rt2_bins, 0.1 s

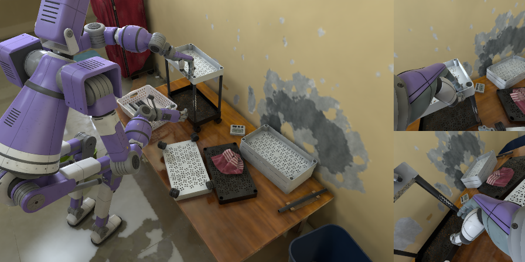R 554 -213 179, 89 25 -37, 18 -96 -21, 51, tips 15 16 125, 21 81 126, 4 82 125, -12 84 122. L 622 -244 346, -11 -33 -94, -90 44 -5, 0, tips 16 -38 124, 22 -49 125, 4 -50 125, -12 -49 121. Base. Camera -369 -972 1164, 59 42 -69, 56 -83 -3

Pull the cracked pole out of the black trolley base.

0 125 118 131 125 118 133 149 128 127 128 128 128 128 128 128 128 128 128 128 128 128 128 128 128 128 255 128 128 128 128 128 128 128 129 127 128 128 128 128 128 128
